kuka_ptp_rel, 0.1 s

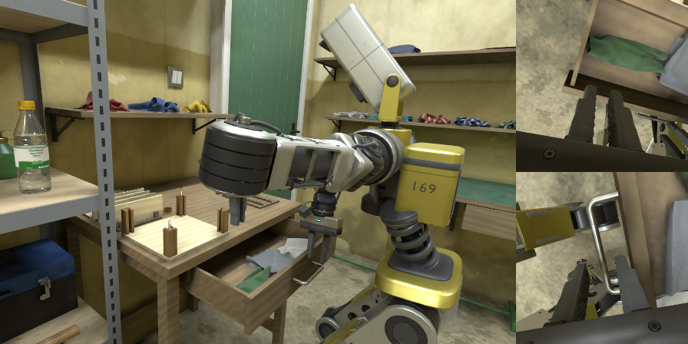R joints 74 3 -105 127 -116 78 37, 169 59 773, -5 18 -98, 100 0 -5, 28. L joints 132 82 -124 138 -79 88 60, 287 280 918, 1 -6 -100, 10 -99 6, 14. Torso joints 332. Base. Camera -130 791 1182, 57 -79 -22, -80 -59 6

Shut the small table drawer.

R: PTP_REL {A1 -0.95, A2 -0.20, A3 -1.33, A4 -0.91, A5 -1.47, A6 -0.75, A7 -0.07}
